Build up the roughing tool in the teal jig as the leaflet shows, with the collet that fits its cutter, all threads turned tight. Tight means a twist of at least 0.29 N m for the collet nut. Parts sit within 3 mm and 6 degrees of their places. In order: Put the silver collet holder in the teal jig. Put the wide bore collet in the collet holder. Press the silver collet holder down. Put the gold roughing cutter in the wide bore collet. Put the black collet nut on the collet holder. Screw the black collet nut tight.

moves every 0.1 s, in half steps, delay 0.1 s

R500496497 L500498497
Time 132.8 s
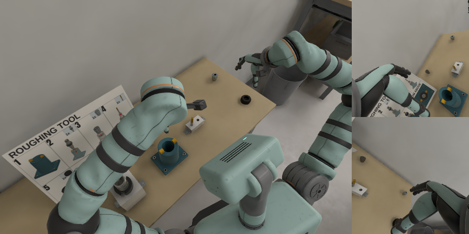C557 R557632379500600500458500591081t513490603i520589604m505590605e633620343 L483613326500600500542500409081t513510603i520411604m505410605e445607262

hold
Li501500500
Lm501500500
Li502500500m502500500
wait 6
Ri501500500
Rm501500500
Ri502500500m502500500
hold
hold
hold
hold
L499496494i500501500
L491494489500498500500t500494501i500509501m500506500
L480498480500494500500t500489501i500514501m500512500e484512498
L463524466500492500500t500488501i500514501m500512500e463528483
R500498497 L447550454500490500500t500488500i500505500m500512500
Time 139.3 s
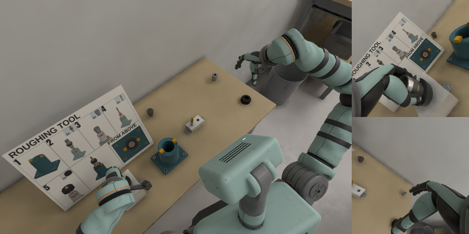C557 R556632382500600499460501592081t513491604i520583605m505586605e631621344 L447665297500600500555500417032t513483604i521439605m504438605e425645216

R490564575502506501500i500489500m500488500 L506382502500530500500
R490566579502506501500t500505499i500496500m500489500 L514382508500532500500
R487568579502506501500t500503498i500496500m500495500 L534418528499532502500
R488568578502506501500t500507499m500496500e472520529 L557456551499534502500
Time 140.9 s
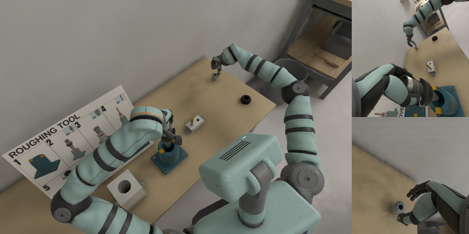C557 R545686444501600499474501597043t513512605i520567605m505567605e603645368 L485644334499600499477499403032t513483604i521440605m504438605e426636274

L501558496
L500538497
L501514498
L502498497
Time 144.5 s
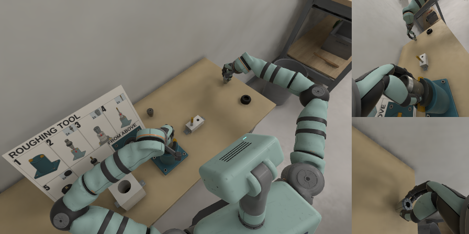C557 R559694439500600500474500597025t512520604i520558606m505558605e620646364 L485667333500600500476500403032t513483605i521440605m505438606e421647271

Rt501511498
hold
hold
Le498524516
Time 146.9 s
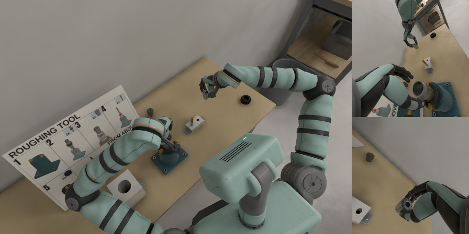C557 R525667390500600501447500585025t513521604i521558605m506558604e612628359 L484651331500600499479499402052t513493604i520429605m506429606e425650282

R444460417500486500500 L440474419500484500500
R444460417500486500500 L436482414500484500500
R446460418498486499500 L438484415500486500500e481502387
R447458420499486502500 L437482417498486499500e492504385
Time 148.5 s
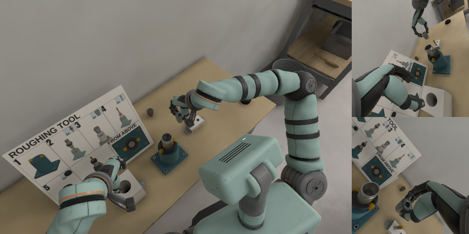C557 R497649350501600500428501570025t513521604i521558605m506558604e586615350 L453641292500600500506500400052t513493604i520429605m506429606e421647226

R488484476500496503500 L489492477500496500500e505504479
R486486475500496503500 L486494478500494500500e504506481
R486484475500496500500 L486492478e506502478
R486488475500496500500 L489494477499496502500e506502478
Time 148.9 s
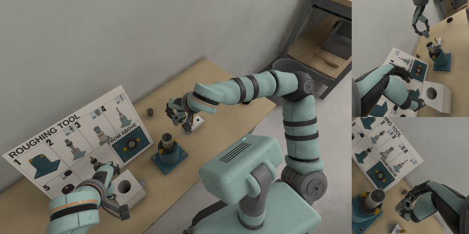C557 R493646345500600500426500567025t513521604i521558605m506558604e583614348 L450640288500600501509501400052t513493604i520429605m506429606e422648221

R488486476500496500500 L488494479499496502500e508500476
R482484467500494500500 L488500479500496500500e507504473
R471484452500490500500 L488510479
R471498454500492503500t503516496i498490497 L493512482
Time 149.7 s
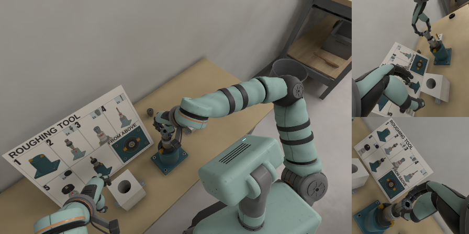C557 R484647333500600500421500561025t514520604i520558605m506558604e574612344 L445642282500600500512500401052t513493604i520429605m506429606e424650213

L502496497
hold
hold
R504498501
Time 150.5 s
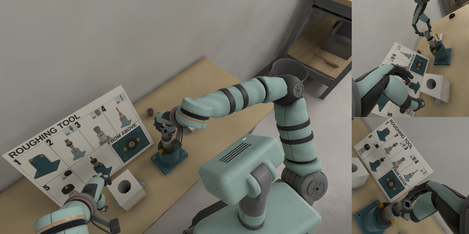C557 R485647334500600500421500562025t514520605i520558605m506558604e574612345 L445642282500600500512500401052t513493604i520429605m506429606e424650213

hold
R504504501494500501500
R506512502489500502500
R504524501492500501500
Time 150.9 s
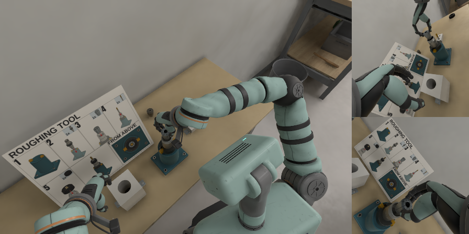C557 R485647333500600500421500562025t513520605i520558605m506558604e574613345 L445642282500600500512500401052t513493604i520429605m506429606e424650213

R503530500496500502500
R504526498497500500500
R504516498t501512497i499493499m500496499
R504508498t500504500i500498500m500499500
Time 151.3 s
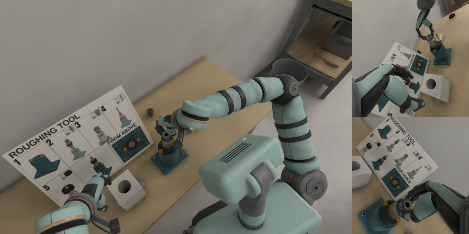C557 R485654334499600494421503561025t513520605i520558605m506558604e574616349 L445642282500600500512500401052t513493604i520429605m506429606e424650213

Rt500499500i500501500m500501500
Rt500499500m500501500
R502496501t500498500i500502500m500502500
R506486505500496500500t500498500i500502500m500503501
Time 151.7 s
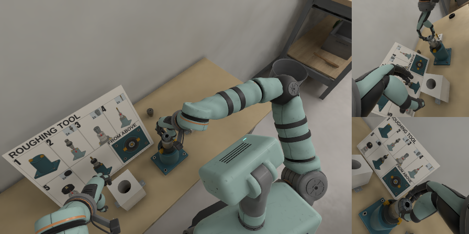C557 R485655333499600494421503562028t513518605i520560605m506558604e574617349 L445642282500600500512500401052t513493604i520429605m506429606e424650213

R515478513502492501500t500494500i500506500m500506501
R532500538503488500500t500493500i500506500m500507501
R547528561503482500500t500495500
R555542574504480501500
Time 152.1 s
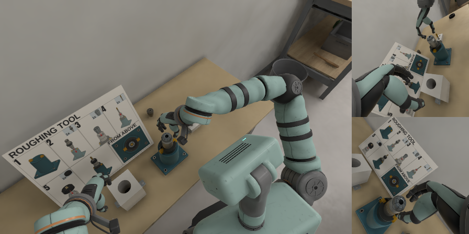C557 R488654338499600495418502557038t513514605i520565605m506564605e579618352 L445642282500600500512500401052t513493604i520429605m506429606e424650213

R557546578504480501500t500506500i500496500m500497500
R556546576504480498500t500507500i500495500m500495500
R556544573504480498500t500507500i500495500m500495500
R552540568503480500500t500506500i500494500m500495500
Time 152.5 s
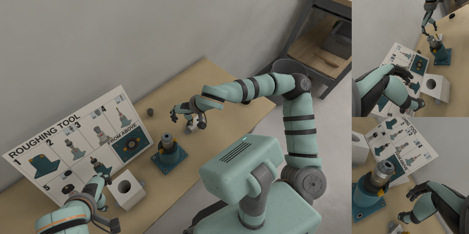C557 R499663353499600497411501545038t513514605i520564605m506565605e594628361 L445642282500600500512500401052t513493604i520429605m506429606e424651213

R547536561503482500500t500502500i500498500m500497500
R533536544503488500500t500505499i499497500m500497500
R518532523t500501500i500498500
R508516506t500505499i500497500m500498500
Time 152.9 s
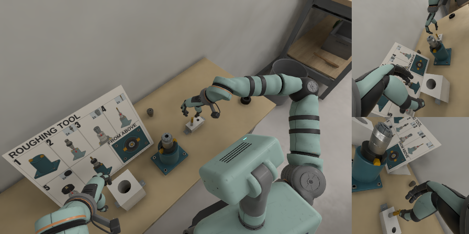C557 R510674368500600500405500532026t513521605i520559605m506559605e606637365 L445642282500600500512500401052t513493604i520429605m506429606e424651213

R503504500t500499500i500499500
Rt500499500
hold
R501498498
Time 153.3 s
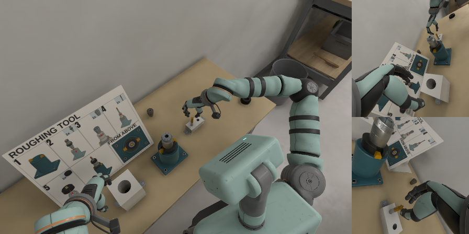C557 R510676369500600500405500531023t513522604i520557606m506557605e606638365 L445642282500600500512500401052t513493604i520429605m506429606e424651213

R502514497
R502532497t500503500i500497500m500497500
R502542497t500505500i500494500m500495500
R502548497m500495500
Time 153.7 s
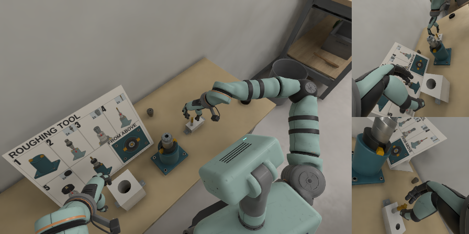C557 R510682369500600500405500531020t513523604i520556606m506556605e606640366 L445642282500600500512500401052t513493604i520429605m506429606e424651213

R501538498t500505500i500494500m500495500
R503524500t500504500i500494500m500495500
R504510498t500504500i500494500m500495500
Rt500505500i500494500m500495500
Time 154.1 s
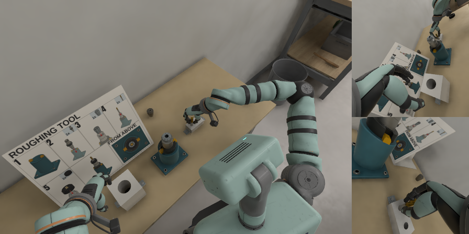C557 R510689369500600500405500531008t513528605i520548606m506550605e606644367 L445642282500600500512500401052t513493604i520429605m506429606e424651213

R501498498t500501500i500498500m500499500
Rt500505498i499497498m500498498
Rt501508497i499496498m499497498
Ri499497498
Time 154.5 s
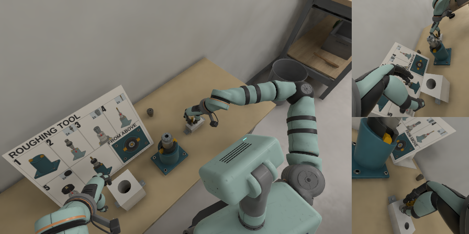C557 R510690369500600500405500531006t513529605i520546606m506548605e606644367 L445642282500600500512500401052t513493604i520429605m506429606e424651213

Rt501508498i499496499m500496499
hold
Ri499495499
hold
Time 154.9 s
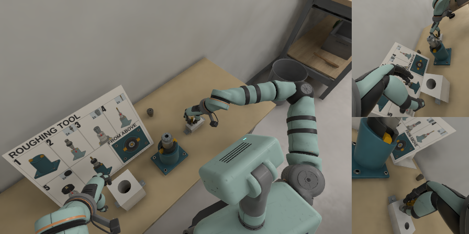C557 R510690369500600500405500531005t513530604i520546606m506548605e606644367 L445642282500600500512500401052t513493604i520429605m506429606e424651213

R503494500
R503476500500504500500
R503452500500506500500
R502424497500508500500
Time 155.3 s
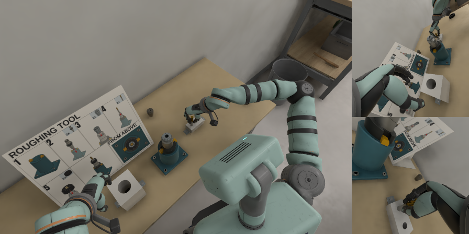C557 R510686369500600500406500533005t513529605i520546606m506548605e606643367 L445642282500600500512500401052t513493604i520429605m506429606e424651213

R499404494500510500500
R495396486500512500500
R488396476500512500500
R477402464502514501500e461442472
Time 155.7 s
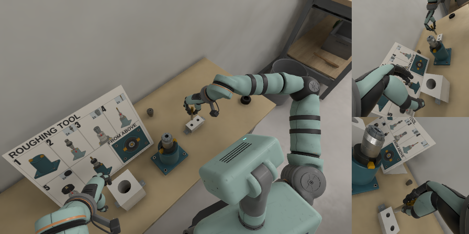C557 R509666367500600499409500541005t513529605i520546606m506548605e605634363 L445642282500600500512500401052t513493604i520429605m506429606e424651213

R467412451502516501500
R459424438500516500500
R454438427500514500500
R450448422502514501500
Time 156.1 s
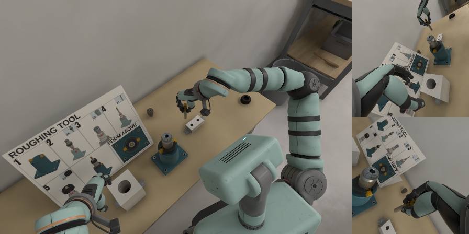C557 R500648355500600499414501551005t513529605i520546606m506548605e594621356 L445642282500600500512500401052t513493604i520429605m506429606e424651213

R449454421502514501500
R450458422500512500500
R455464430500510500500
R469484450500508503500
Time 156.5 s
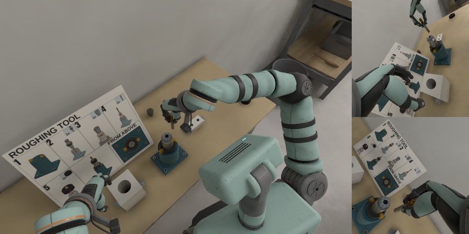C557 R490640340501600500419501559005t513529605i520546606m506548605e580612346 L445642282500600500512500401052t513493604i520429605m506429606e424651213

R484504471500504503500
R495506489
hold
hold
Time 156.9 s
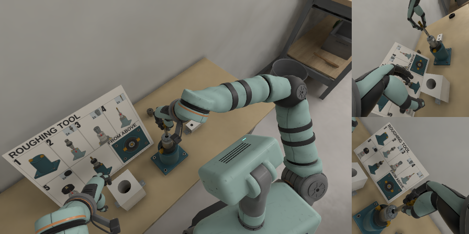C557 R485639333500600500421500562005t513529605i520546606m506548605e574610341 L445642282500600500512500401052t513493604i520429605m506429606e424650213

hold
R504498498
hold
R503500500
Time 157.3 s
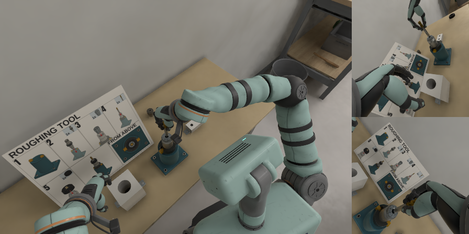C557 R485639333500600500421500561005t513529605i520546606m506548605e574610342 L445642282500600500512500401052t513493604i520429605m506429606e424651213

R501504498
R501506498
R503506500
R504506498
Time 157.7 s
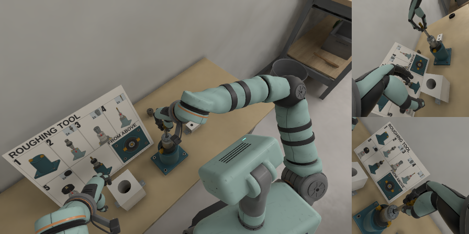C557 R484641333500600500421500561005t513529605i520546606m506548605e573610342 L445642282500600500512500401052t513493604i520429605m506429606e424651213

R504508498
hold
R503500500
hold
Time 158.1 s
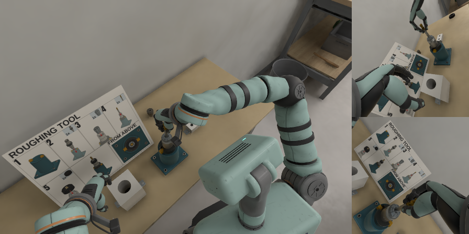C557 R485643333500600500421500561005t513529605i520546606m506548605e573611343 L445642282500600500512500401052t513493604i520429605m506429606e424651213

hold
hold
R504510498
R504522498
R503528500
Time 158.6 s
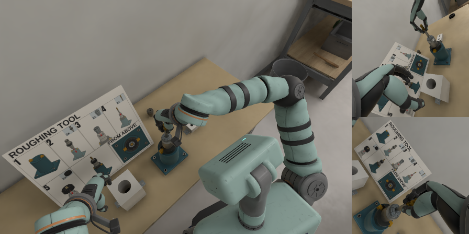C557 R485644333500600500421500561005t513529605i520546606m506548605e573611343 L445642282500600500512500401052t513493604i520429605m506429606e424650213

R504528501
R506520499
R504514498t501506499i499497499m499497499
Rt500502500i500499500m500499500
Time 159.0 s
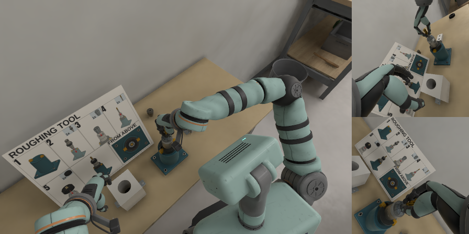C557 R485650333500600500421500561005t513529605i520546606m506548605e574614345 L445642282500600500512500401052t513493604i520429605m506429606e424651213

R501502498t500499500i500501500m500501500
R503498500i500501500
R503494500t500498500i500502500m500502500
R503474500t500498500i500503500m500503500
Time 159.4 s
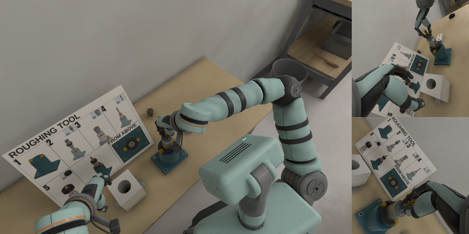C557 R485652333500600500421500561007t513528605i520547606m506549606e573614346 L445642282500600500512500401052t513493604i520429605m506429606e424651213

R504454498t500495500i499507500m500506500
R506436499500502500500t500493499i500510499m500508499
R512432504500504500500t500500499i500502499m500500499
R538468525500506500500t500497500i500505500m500503500
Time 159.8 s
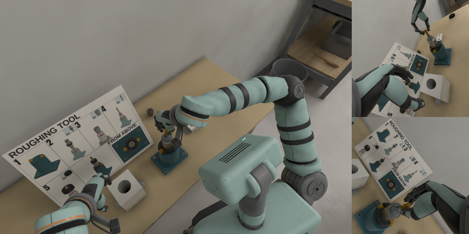C557 R485645333500600500421500562015t513525605i520551606m506553606e574611343 L445642282500600500512500401052t513493604i520429605m506429606e424651213

R565510550500508500500t500492500i500508500m500508500
R578532562500508500500t500486500i500514500m500514500
R581538562500508500500t500483500i500517500m500517500
R579540558500508500500t500486500i500514500m500514500
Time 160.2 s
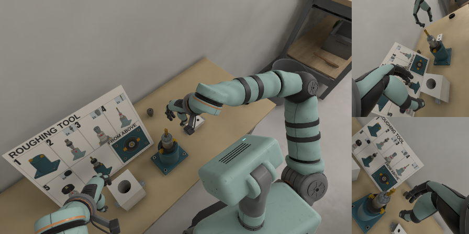C557 R497643342500600500425500566033t513516605i520562606m506562605e586612347 L445642282500600500512500401052t513493604i520429605m506429606e424650213

R578538556501508498500
R579538558501506498500
R581540559500506497500
R580542560498508499500
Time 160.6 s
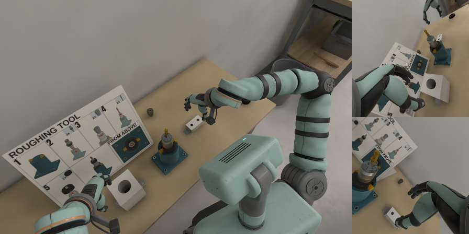C557 R514652355499600500428499570060t512503605i520575606m506575605e604619354 L445642282500600500512500401052t513493604i520429605m506429606e424651213

R578540559500508500500
R579540558501508498500
R579540558501508498500
R578538559501508498500
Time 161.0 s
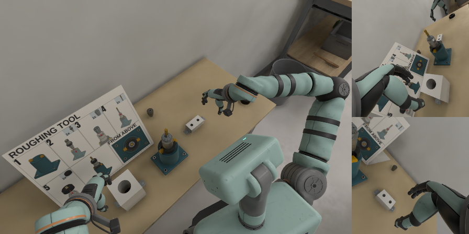C557 R531662369499600500433500574061t512502605i520575606m506576605e622628355 L445642282500600500512500401052t513493604i520429605m506429606e424651213

R580540560500508497500
R578540559498506499500
R578540559500506500500
R579540558501508498500
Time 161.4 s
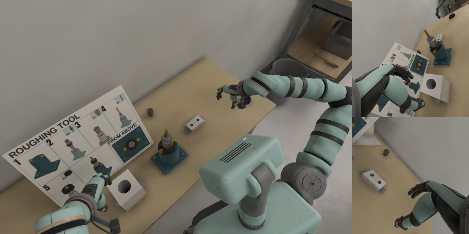C557 R546670380500600500436500577061t512502605i520575606m506576605e636636351 L445642282500600500512500401052t513493604i520429605m506429606e424651213

R579540558501508498500
R576540558500508500500
R576540558500508500500
R574538554501508498500
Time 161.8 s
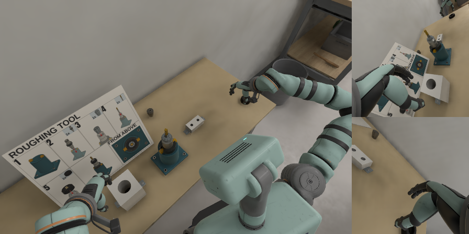C557 R565681395500600499441500581061t512502605i520575606m506576605e647643346 L445642282500600500512500401052t513493604i520429605m506429606e424651213

R566534548503508500500
R545532533
R524530518
R511518505
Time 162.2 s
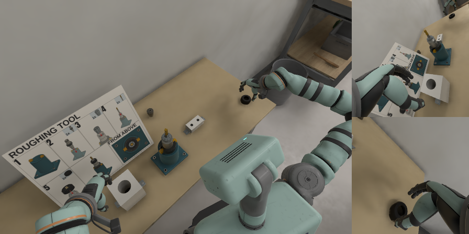C557 R579690406500600500445500583061t512502605i520575606m506576605e651646342 L446642282500600500512500401052t513493604i520429605m506429606e424651213

hold
R500496497
hold
hold
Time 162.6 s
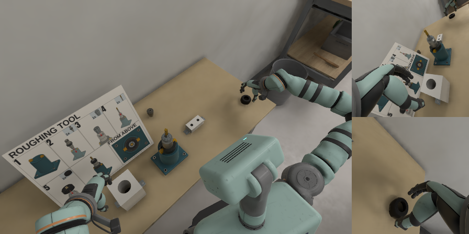C557 R580692407500600500445500583061t512502605i520575606m506576605e652647342 L446642282500600500512500401052t513493604i520429605m506429606e424651213

hold
R500496497
hold
R500496497
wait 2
R498516499t500503500i500499500m500497500
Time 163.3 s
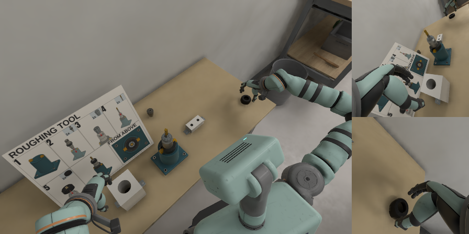C557 R580692407500600500445500584061t512502605i520575606m506576605e652646342 L446642282500600500512500401052t513493604i520429605m506429606e424651213

R498534499t500505500i500496500m500495500
R500534497
R500526497t500505500i500496500m500495500
R501514498t500504500i500496500m500495500
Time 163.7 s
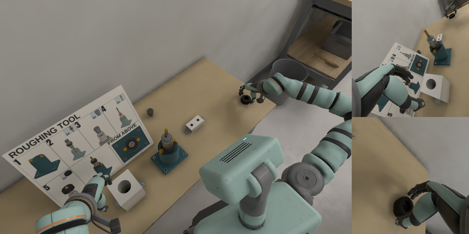C557 R580698407500600500445500584054t513506605i520573606m506572605e652647342 L445642282500600500512500401052t513493604i520429605m506429606e424651213

Rt500504500i500496500m500495500
Rt500504500i500496500m500495500
Rt500499500i500495500m499500500
Ri500495500m500501500
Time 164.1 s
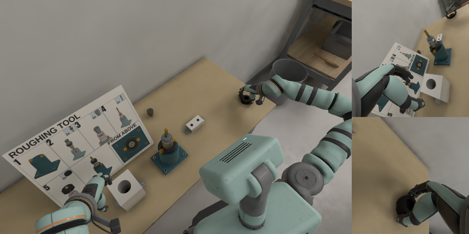C557 R580700407500600500445500584046t513509605i520568606m506568605e651648343 L445642282500600500512500401052t513493604i520429605m506429606e424651213

Rt500501500i500499500m500499500
Rt500508499i500499499m500496499
Rt501513499i499497499m500494499
R500492497t501514499i499495500m500494499
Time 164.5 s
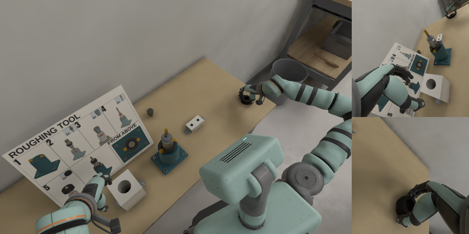C557 R580700407500600500445500584045t513509604i520566605m505567605e651648342 L446642282500600500512500401052t513493604i520429605m506429606e424651213

R498474496500498500500i499494500
R493456492500496500500i499493499m500492498
R478442479500492500500
R460436466500488500500t500513498e487484508
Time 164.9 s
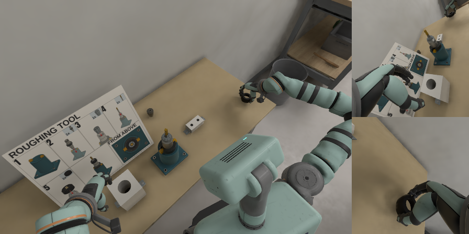C557 R578694406500600500443500582044t513510605i520566605m505567605e651647342 L446642282500600500512500401052t513493604i520429605m506429606e424651213

R446442456500486500500e479482515
R434448447500484500500e473480520
R428452443500484500500e468478524
R428452440500486500500
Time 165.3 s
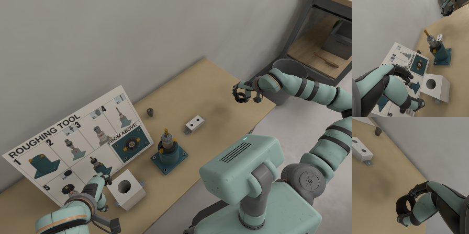C557 R565682396500600500434500575044t513510604i520566605m505567605e648643344 L445642282500600500512500401052t513493604i520429605m506429606e424651213

R428452440499486502500
R426452441499486502500
R426450441500486500500
R426450439500486500500
